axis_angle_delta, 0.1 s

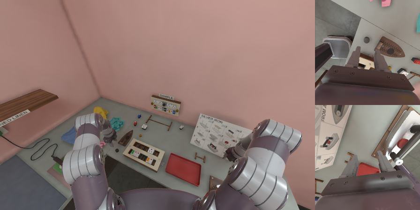R 334 -464 170, 1 1 -100, -97 -25 -1, 57. L 484 369 132, 1 0 -100, 99 -14 1, 42. Base. Camera 29 1 910, 77 2 -64, 2 -100 0

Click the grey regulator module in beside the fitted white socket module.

right position: -5.6 -4.1 0.5; rotation: -0.08 0.09 -0.99 6.0
left position: 0.0 0.0 0.0
base: 0.0 0.0 0.0
